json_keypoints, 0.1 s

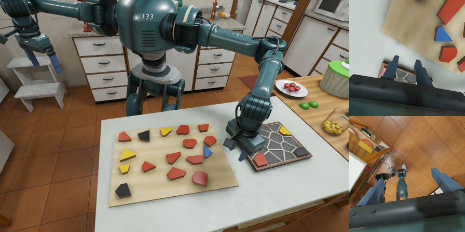R 385 -263 1082, 0 0 -100, 0 -100 0, 110. L 388 527 950, -7 6 -100, -66 -75 0, 38. Base. Camera 792 432 1441, -68 -24 -69, -37 93 5
{"right": {"points": [385.3, -263.2, 1201.8, 385.3, -198.2, 1081.8, 385.3, -328.2, 1081.8]}, "left": {"points": [396.0, 519.5, 1069.9, 369.2, 505.3, 950.3, 407.0, 548.6, 950.5]}, "base": [0.0, 0.0, 0.000]}

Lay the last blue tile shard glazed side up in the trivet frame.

{"left": {"points": [393.3, 495.5, 1070.2, 376.6, 473.8, 949.9, 399.2, 526.7, 951.0]}, "base": [-0.2, 0.0, 0.000]}
